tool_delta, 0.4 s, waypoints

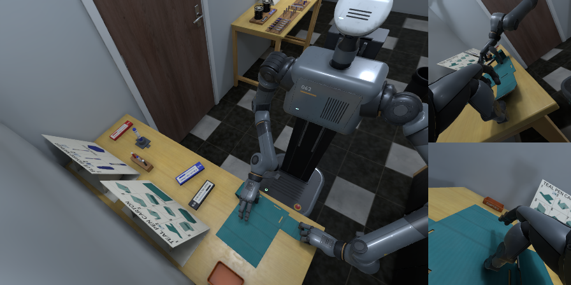R 65 983 317, -5 91 -41, -57 -37 -73, 96, tips 18 -9 122, 29 105 124, 6 107 125, -13 41 67. L 285 994 200, -30 93 19, 78 36 -52, 25, tips 18 -19 108, 27 -76 109, 6 -44 75, -13 -40 67. Base. Camera 1021, -8 81 58, 99 10 0

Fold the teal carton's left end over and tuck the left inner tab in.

R498499510497501500500t503501500i500502500m500500500r500500500 L499491518507500500502t500501500i500500500m500500500r500500500 B500500500
